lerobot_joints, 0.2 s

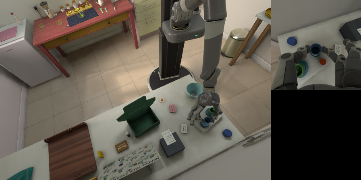R joints 1 43 0 111 26 -17 80, 741 -40 112, 64 -11 -76, -17 -99 0, 32, tips 0 -29 175, 30 94 176, 0 26 177, -30 95 177. Torso joints 774. Base. Camera 974 -385 951, -54 -4 -84, 15 98 -15
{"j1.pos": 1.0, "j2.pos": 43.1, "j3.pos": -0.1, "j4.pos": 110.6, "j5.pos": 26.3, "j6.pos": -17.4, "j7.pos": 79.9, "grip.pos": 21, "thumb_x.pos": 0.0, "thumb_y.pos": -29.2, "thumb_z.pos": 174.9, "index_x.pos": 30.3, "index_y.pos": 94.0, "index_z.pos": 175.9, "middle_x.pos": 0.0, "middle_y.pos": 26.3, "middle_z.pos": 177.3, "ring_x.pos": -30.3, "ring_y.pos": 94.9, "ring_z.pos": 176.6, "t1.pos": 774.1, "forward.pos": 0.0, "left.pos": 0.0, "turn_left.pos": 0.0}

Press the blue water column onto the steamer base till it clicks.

{"j1.pos": 1.4, "j2.pos": 43.7, "j3.pos": 0.3, "j4.pos": 110.5, "j5.pos": 26.2, "j6.pos": -18.2, "j7.pos": 80.2, "grip.pos": 12, "thumb_x.pos": 0.0, "thumb_y.pos": -6.8, "thumb_z.pos": 166.9, "index_x.pos": 30.3, "index_y.pos": 94.1, "index_z.pos": 175.9, "middle_x.pos": 0.0, "middle_y.pos": -8.6, "middle_z.pos": 162.0, "ring_x.pos": -30.3, "ring_y.pos": 94.8, "ring_z.pos": 176.6, "t1.pos": 774.1, "forward.pos": 0.0, "left.pos": 0.0, "turn_left.pos": 0.0}
